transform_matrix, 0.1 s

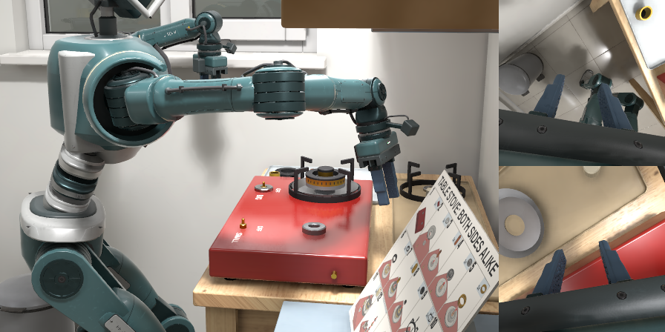R 544 -300 143, 18 -17 -97, -71 -71 0, 46. L 328 399 234, 0 1 -100, 33 -95 -1, 46. Base. Camera -94 -1648 602, 24 93 -26, 97 -25 -1
right matrix: 0.685 -0.706 0.182 0.544 -0.684 -0.708 -0.175 -0.300 0.252 -0.005 -0.968 0.143; gripper: 0.046
left matrix: 0.945 0.327 -0.001 0.328 0.327 -0.945 0.005 0.399 0.001 -0.005 -1.000 0.234; gripper: 0.046
base: 0.000 0.000 0.000

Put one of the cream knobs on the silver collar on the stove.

right matrix: 0.712 -0.681 0.173 0.573 -0.662 -0.733 -0.157 -0.356 0.233 -0.003 -0.972 0.127
left matrix: 0.945 0.327 -0.002 0.327 0.327 -0.945 0.006 0.399 0.000 -0.006 -1.000 0.234
